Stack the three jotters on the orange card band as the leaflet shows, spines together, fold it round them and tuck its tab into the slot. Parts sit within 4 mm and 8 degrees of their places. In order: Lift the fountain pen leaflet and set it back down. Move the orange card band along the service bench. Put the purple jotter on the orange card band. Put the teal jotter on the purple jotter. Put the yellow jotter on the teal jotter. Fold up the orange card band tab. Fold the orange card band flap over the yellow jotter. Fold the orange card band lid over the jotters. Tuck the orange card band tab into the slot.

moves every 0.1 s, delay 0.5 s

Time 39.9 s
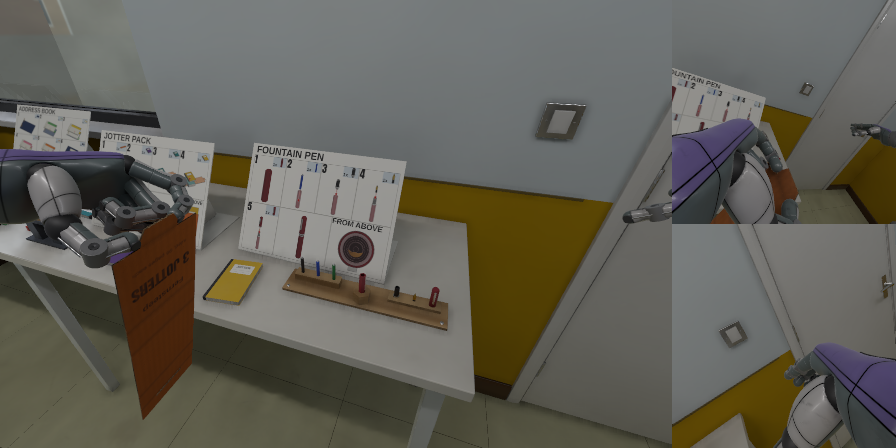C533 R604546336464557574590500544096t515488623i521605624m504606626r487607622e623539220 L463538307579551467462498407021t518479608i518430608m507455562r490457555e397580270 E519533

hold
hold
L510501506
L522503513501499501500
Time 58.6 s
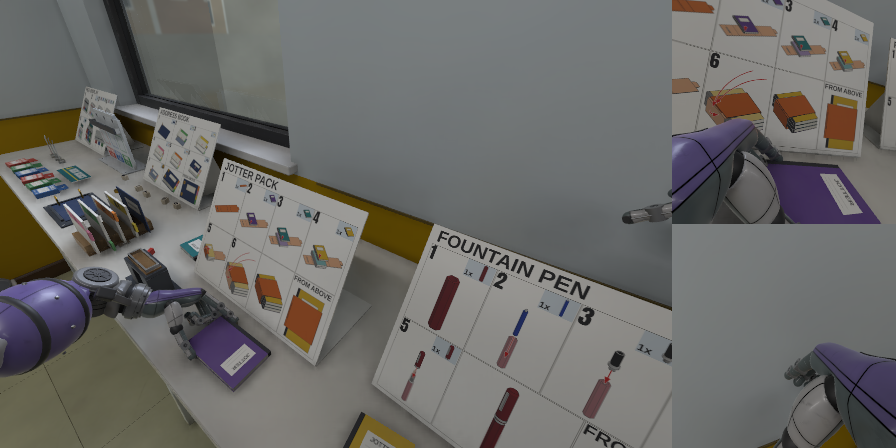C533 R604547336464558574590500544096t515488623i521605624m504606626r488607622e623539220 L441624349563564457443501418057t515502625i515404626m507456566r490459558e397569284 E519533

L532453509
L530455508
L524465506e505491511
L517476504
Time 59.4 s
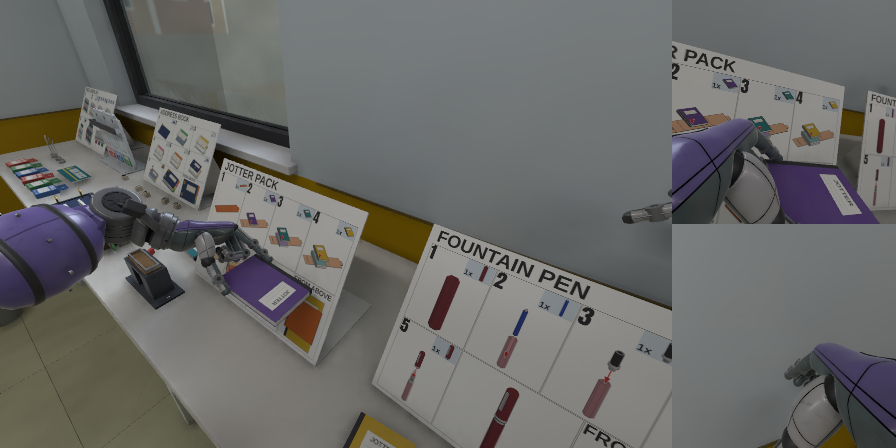C533 R604546336464558574590500544096t515488623i521605624m504606626r488607622e623539220 L461590355563565457443501418058t515502625i515404626m507455562r490457556e394557287 E519533

hold
B496498498
B488495495
B479492491
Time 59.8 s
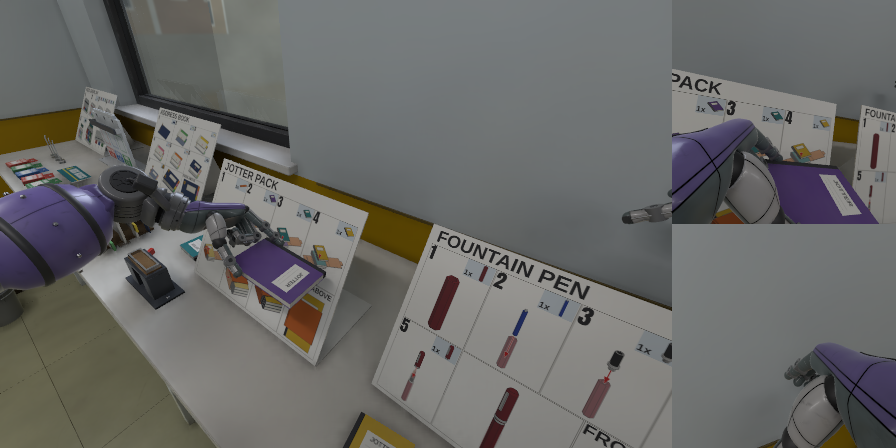C533 R604547336464558574590500544096t515488623i521605624m504606626r487607622e623539220 L467581356563564457443501418058t515502625i515404626m507455562r490457556e395555289 E519533

B471489487
B463486483
B456483480
B449481477
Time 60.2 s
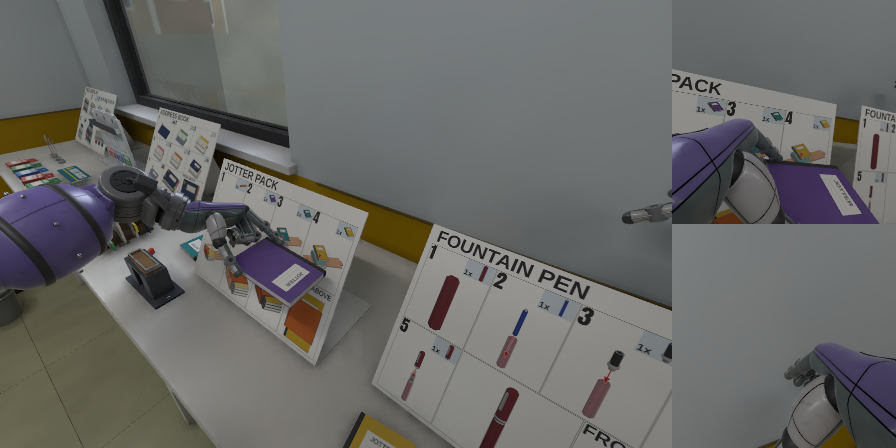C533 R604547336464558573590500544096t515488623i521605624m504606626r488607622e623539220 L467581356563564457443501418058t515502625i515404626m507455562r490457556e396555289 E519533

B443479475
B439477473
B435476471
B432475469
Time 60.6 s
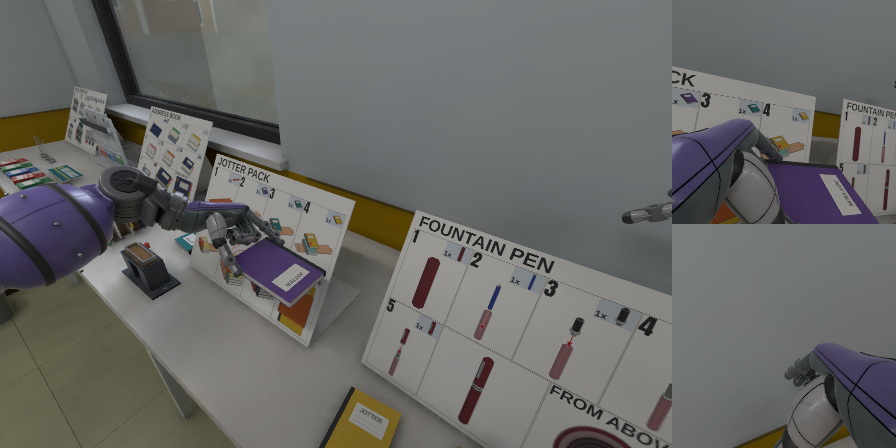C533 R604547336464558574590500544096t515488623i521605624m504606626r488607622e623539220 L467581356563564457443501418058t515502625i515404626m507455562r490457556e396555289 E519533

B431475469
B431475469
B431475469
B432475470
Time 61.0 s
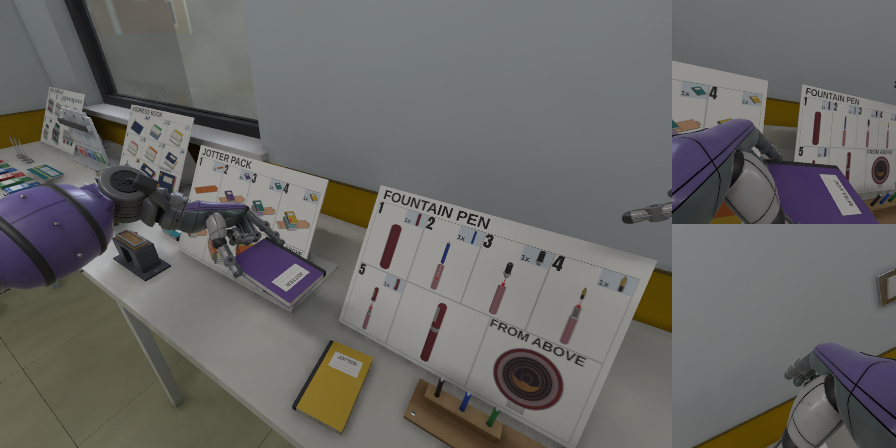C533 R604547336464557574590500544096t515488623i521605624m504606626r488607622e623539220 L467581357563564457443501418058t515502625i515404626m507455562r490457556e396555290 E519533

B435476471
B439478473
B445480475
B451481478
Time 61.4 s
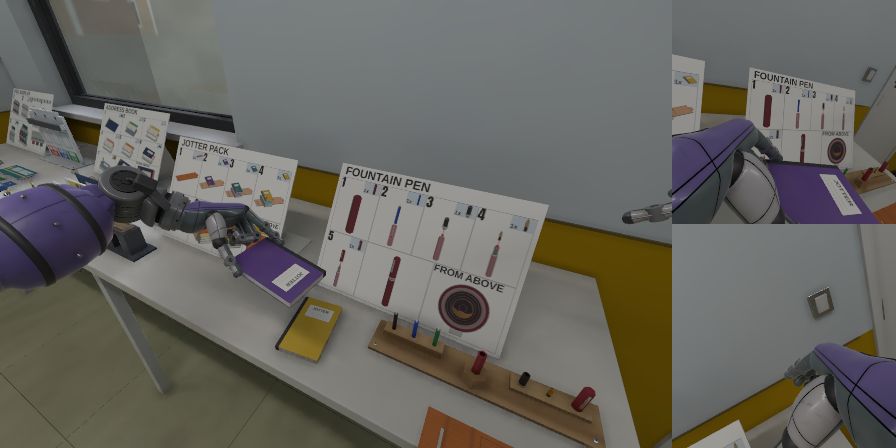C533 R604547336464557574590500544096t515488623i521605624m504606626r487607622e623539220 L467581357563564457443501418058t515502625i515404626m507455562r490457556e395555290 E519533

B458484481
B465487484
B473490488
B482493492
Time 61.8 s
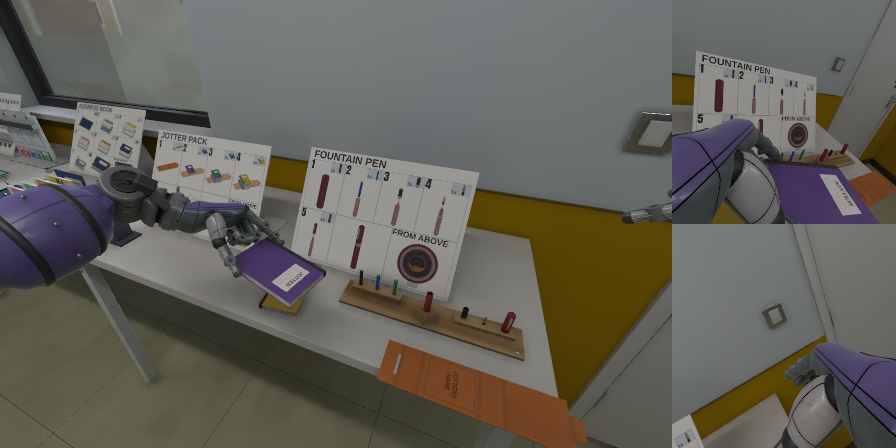C533 R604547336464557574590500544096t515488623i521605624m504606626r487607622e622539221 L467581357563564457443501418058t515502625i515404626m507455562r490457556e395555290 E519533

B491496496
hold
hold
hold
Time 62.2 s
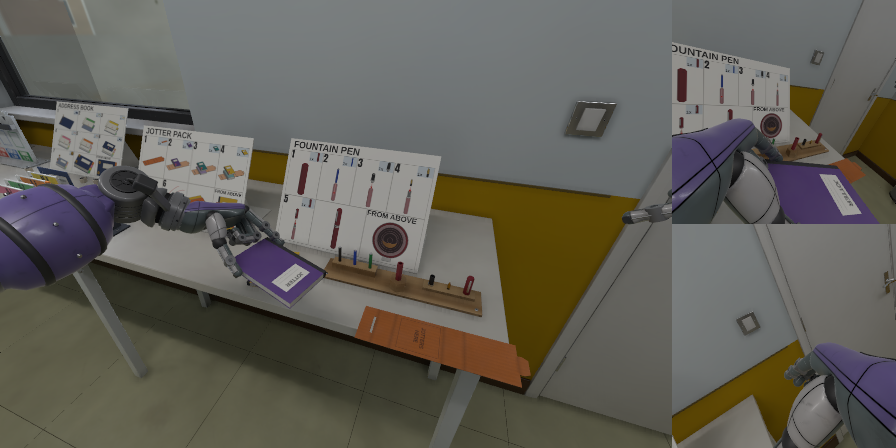C533 R604547336464557574590500544096t515488623i521605624m504606626r487607622e622539221 L467581357563564457443501418058t515502625i515404626m507455562r490457556e395555290 E519533

hold
hold
hold
hold
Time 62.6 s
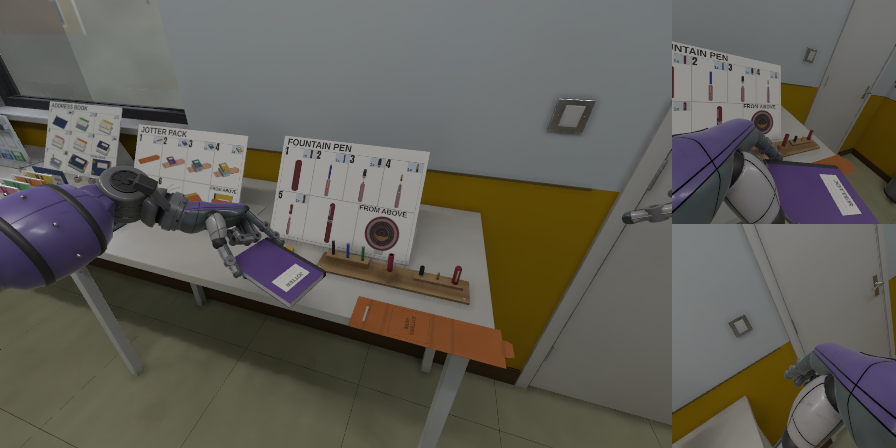C533 R604547336464557574590500544096t515488623i521605624m504606626r487607622e623539220 L467581357563564457443501418058t515502625i515404626m507455562r490457556e395555290 E519533

L501500500500499500500
L505502499500496500500
L510504498500492500500
L516507496500487500500
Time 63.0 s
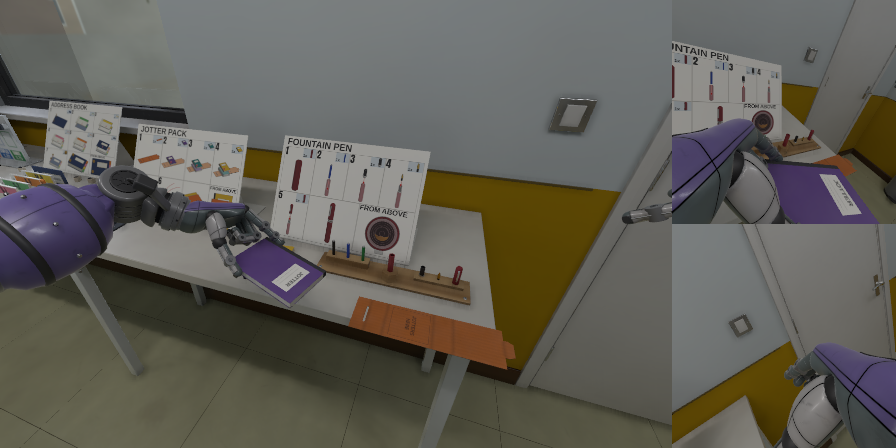C533 R604547336464557574590500544096t515488623i521605624m504606626r488607622e623539220 L467581357563564457443501418058t515502625i515404626m507455562r490457556e396555290 E519533

L521509496500483499500
L524510495500482499500
L524509495500481499500
L523508495500482499500
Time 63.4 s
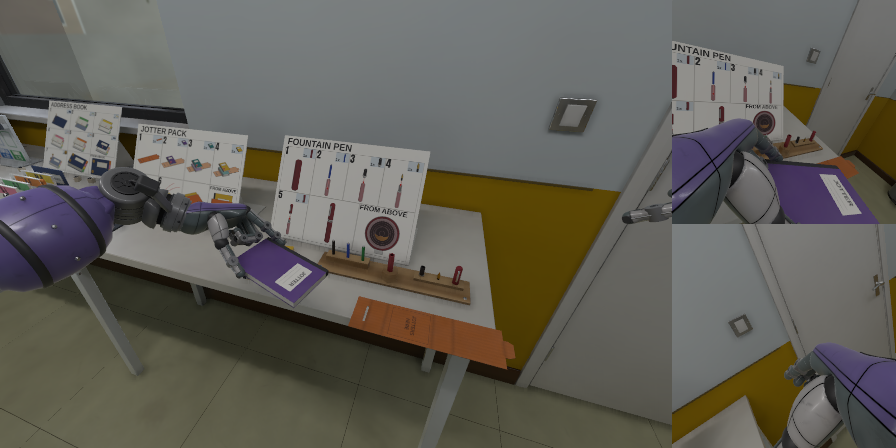C533 R604547336464557574590500544096t515488623i521605624m504606626r488607622e623539220 L469582356565564459446501416058t515502625i515404626m507455562r490457556e395555289 E519533

L521508495500483499500
L521508495500486499500
L521507495500486499500
L521508495500485499500t504459497
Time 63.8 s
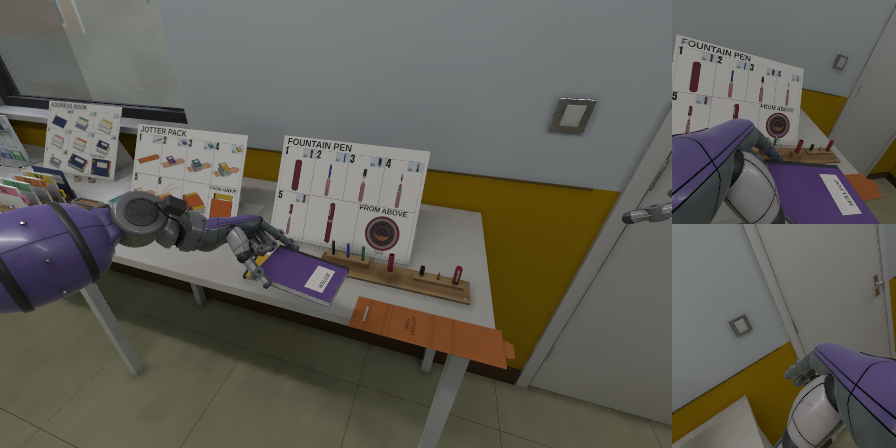C533 R604547336464557574590500544096t515488623i521605624m504606626r487607622e623539220 L478585355573564475466502406058t515502625i515404626m507455562r490457556e391552285 E519533

L522507497501483500500
L524509496501481500500
L525509497501480499500
L526510496500480499500
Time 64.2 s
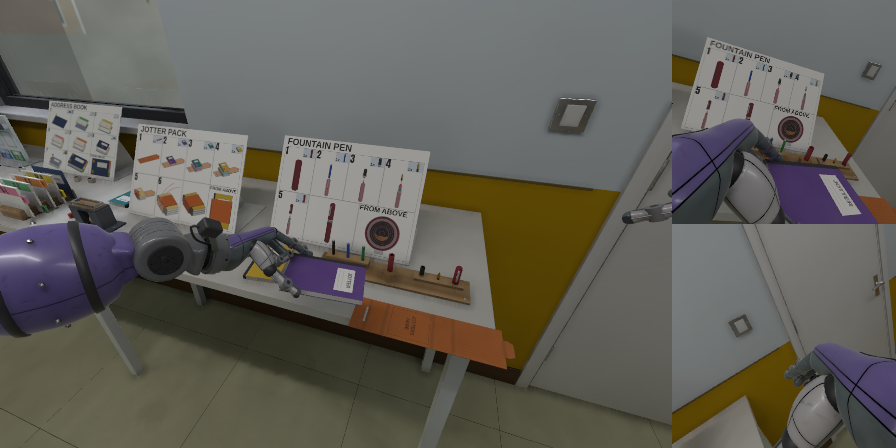C533 R604547336464558574590500544096t515488623i521605624m504606626r488607622e623539220 L487589354577563492488502401058t515502625i515404626m507455562r490457556e390551284 E519533

L527510496500480499500t501459497
L526510496500480499500
L527510495500480499500
L527510496500481500500
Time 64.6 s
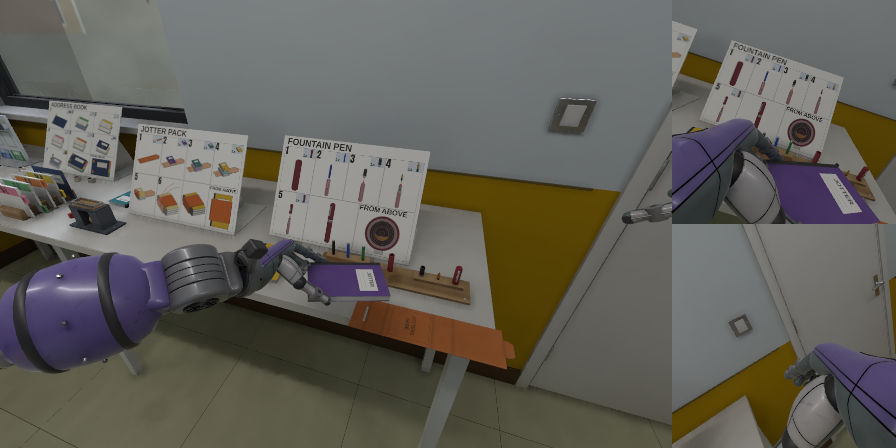C533 R604547336464558574590500544096t515488623i521605624m504606626r488607622e623539220 L496592353577563511512503401057t516502625i515403626m507455562r490457556e395562285 E519533

L528511495500481500500
L528511495500481500500
L528511495500481500500
L528510496501481500500e557515499
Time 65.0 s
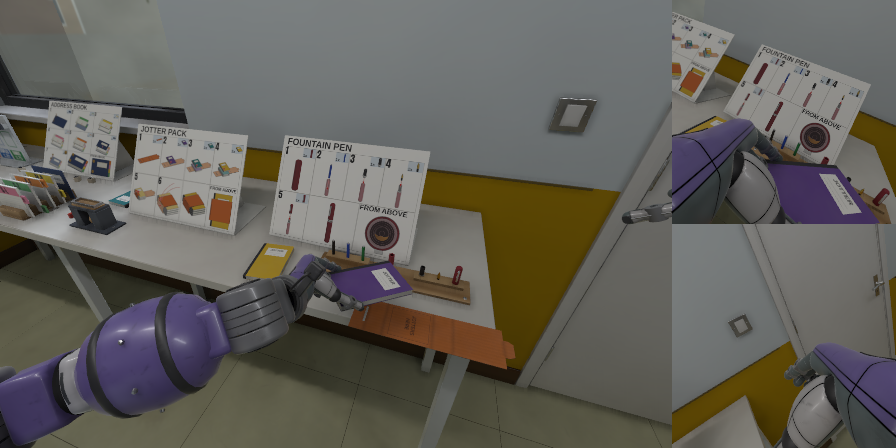C533 R604547336464558574590500544096t515488623i521605624m504606626r487607622e623539220 L506596352572562532539502408057t516502625i515403626m507455562r490457556e410581287 E519533

L528510496501481500500e556509498
L529510495500480500500e558506496
L528510495500481500500e557502494
L528513495500481500500e555499492
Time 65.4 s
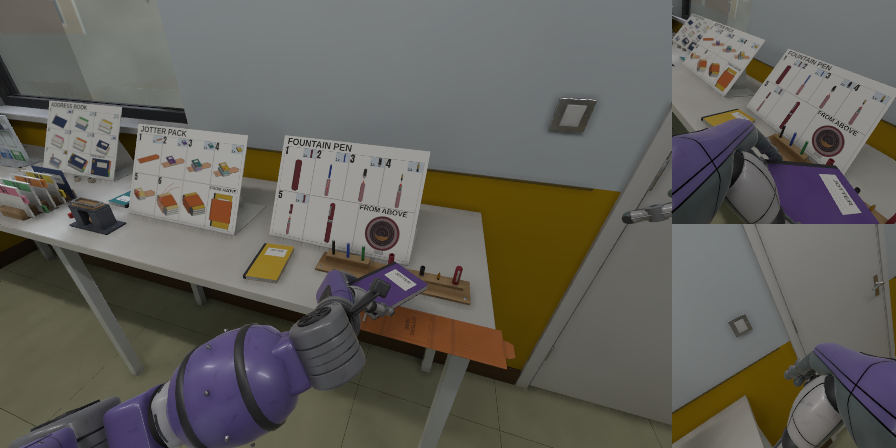C533 R604547336464558574590500544096t515488623i521605624m504606626r487607622e623539220 L517600350561561550562502422057t516502625i515403626m507455562r490457556e432595287 E519533

L524519496500482499500e548495493
L519528496500483499500e540491497
L511530498500486500500e527491501
L505526499500491500500e515493503
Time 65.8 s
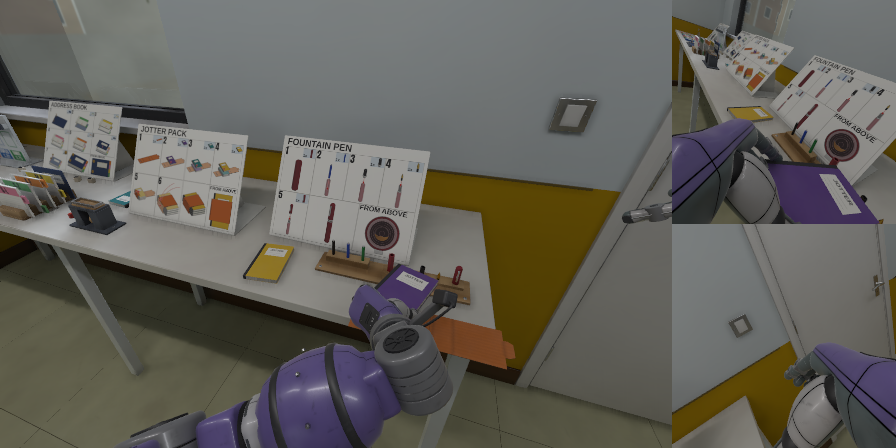C533 R604547336464558574590500544096t515488623i521605624m504606626r488607622e623539220 L528604349546561565581502442057t516502625i515403626m507455562r490457556e455600285 E519533

L501516499500496500500e507496502
L500507500t500459497e502498501
hold
L500500500
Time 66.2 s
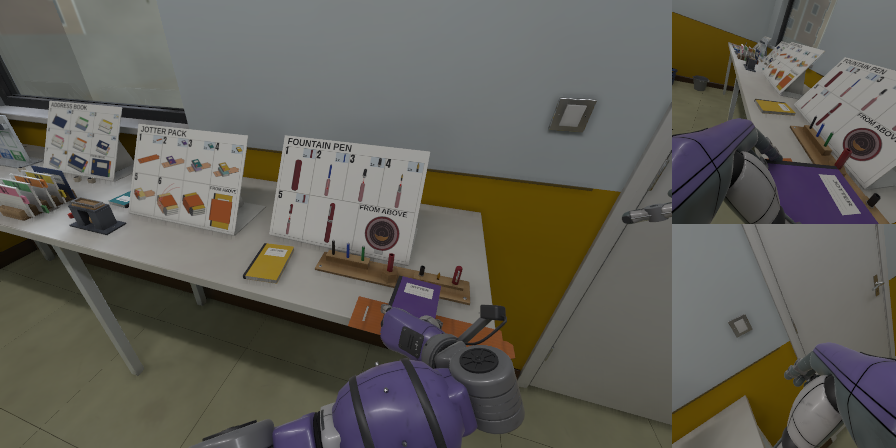C533 R604547336464558574590500544096t515488623i521605624m504606626r488607622e623539220 L536613348528560575593501464057t516502625i515403626m507455562r490457556e475598283 E519533

L500500500
L499507500501500500500t503460497e498499502
L499515500503500500500e498499504
L499517501504500500500e498499504
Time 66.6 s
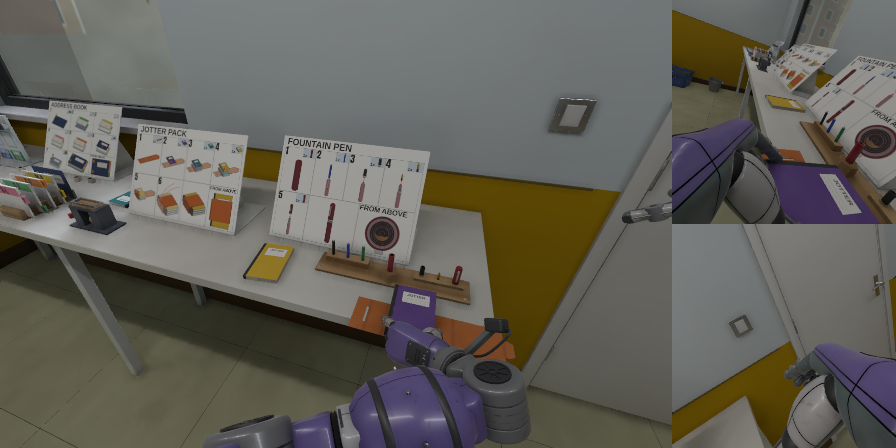C533 R604547336464557574590500544096t515488623i521605624m504606626r488607622e623539220 L537619348524560576595502469057t515502625i515403626m507455562r490457556e479596283 E519533

L499516501503500500500e499499503
L500511500t504459498e500498502
L500509500e500498502
Le500499501
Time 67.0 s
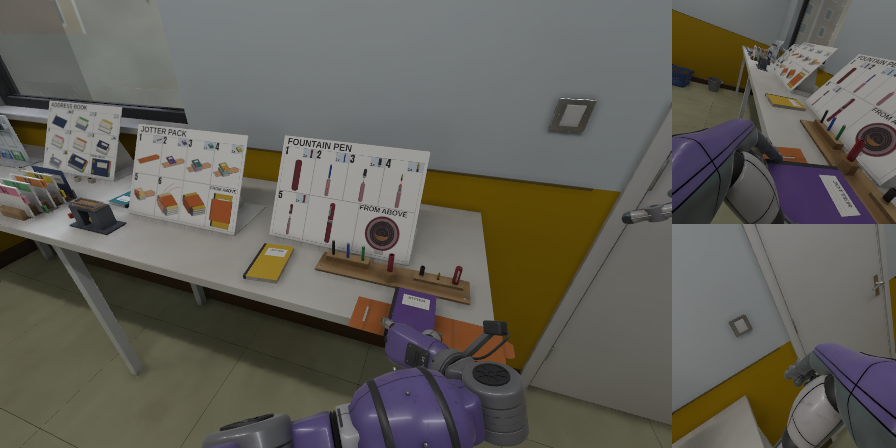C533 R604547336464557574590500544096t515488623i521605624m504606626r488607622e623539220 L537621348524559577595502469057t513502625i515403626m507455562r490457556e479596284 E519533

L500502500
hold
hold
Lt502467500i501532501
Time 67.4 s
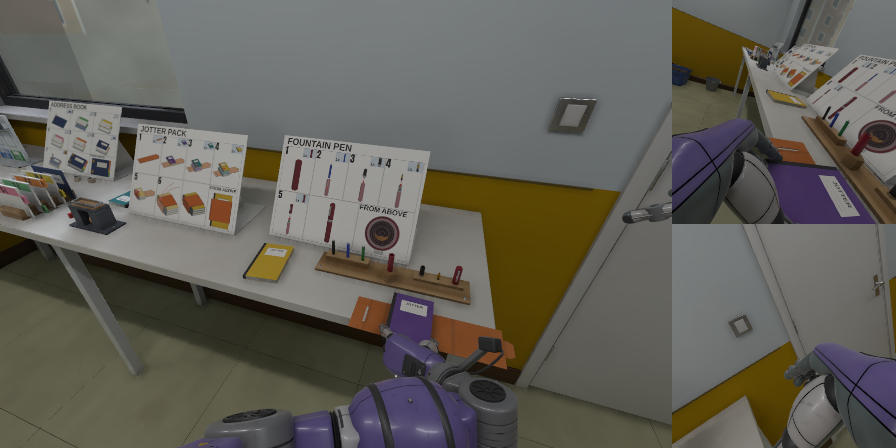C533 R604546336464557574590500544096t515488623i521605624m504606626r488607622e623539220 L537627348524557579595503469058t514502625i515403626m507455562r490457556e479595285 E519533

Lt500487501i500512502
Lt500501500i500499500
hold
Lt500502500i501499500
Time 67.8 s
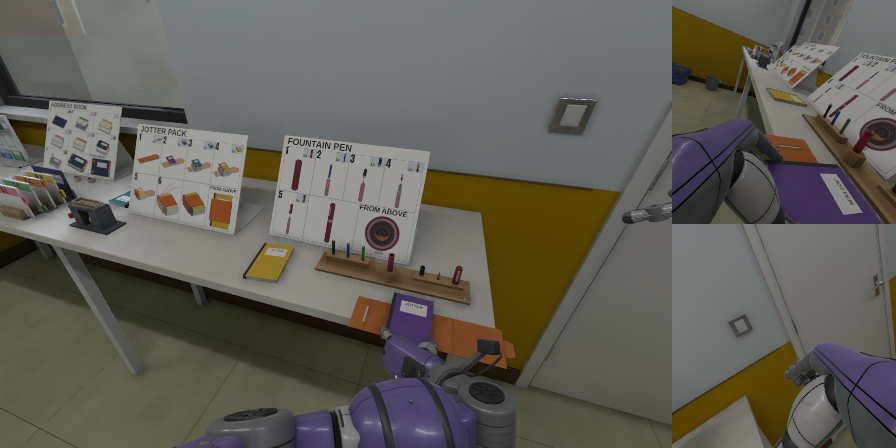C533 R604547336464557574590500544096t515488623i521605624m504606626r488607622e623539220 L537628348524557579595503469058t515502625i515404626m507455562r490457556e479595285 E519533

Lt499501500i500499500
Lt500505499i500497499m500500501r500500501
Lt500506498i500495498m500501505r500501505
Li500493498m500502507r500503506
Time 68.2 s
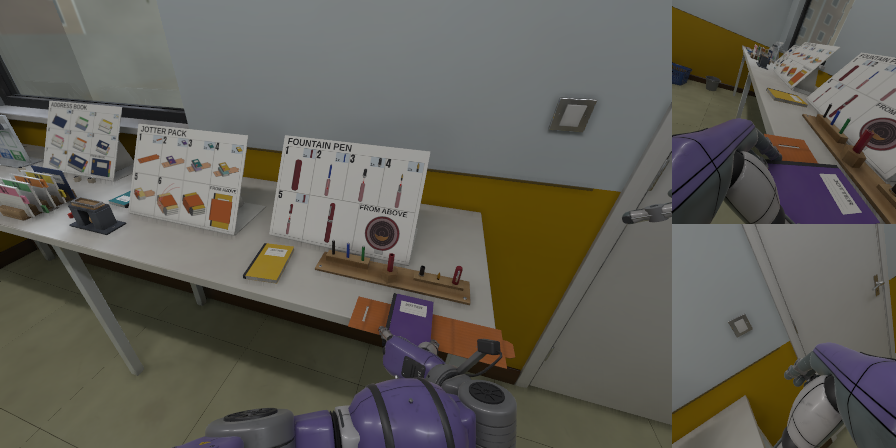C533 R604547336464557574590500544096t515488623i521605624m504606626r488607622e623539220 L537628348524557579595503469061t515504625i515401626m507455562r490457556e479595285 E519533

Lt500503499i500495498m500502508r500503507
Lm500500506r500501505
Lt500501500m499499505r500500504
hold
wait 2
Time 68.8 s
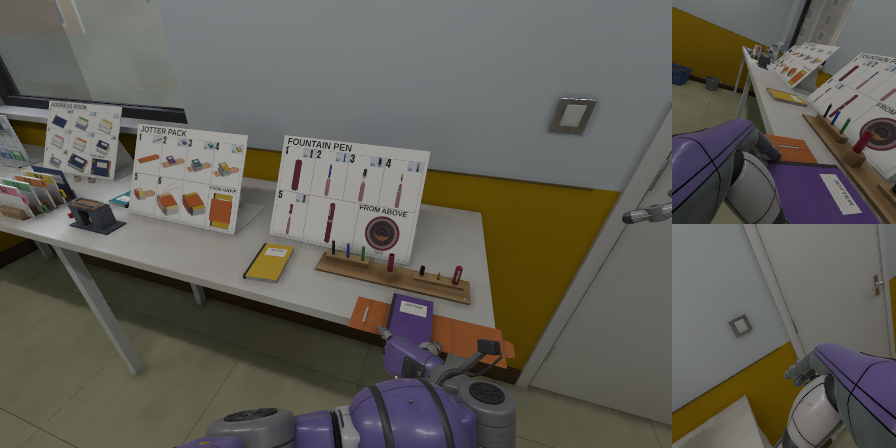C533 R604547336464557574590500544096t515488623i521605624m504606626r487607622e623539220 L537628348524557579595503469069t515511623i515398625m507457568r490459561e479595285 E519533

hold
hold
hold
hold
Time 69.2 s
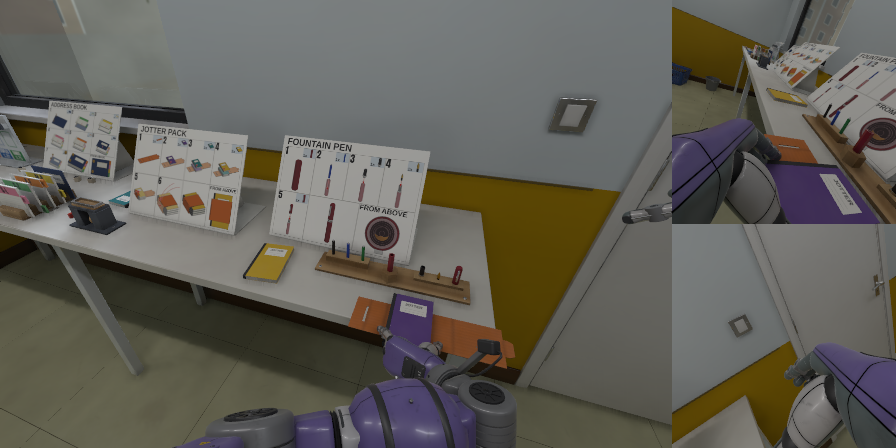C533 R604547336464557574590500544096t515488623i521605624m504606626r487607622e623539220 L537628348524557579595503469070t515512623i515399625m506456574r490460566e479595285 E519533

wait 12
L499489497
L497477494500501500500e492505497
L491465496501505499500e481511494
L483459501501509499500e471513494
L478453507502512498500e462507503
L475449510502515498500e457500512
L474450510502516498500e456493517
L475449510502516498500e457489518
L475448510502516498500e459485518
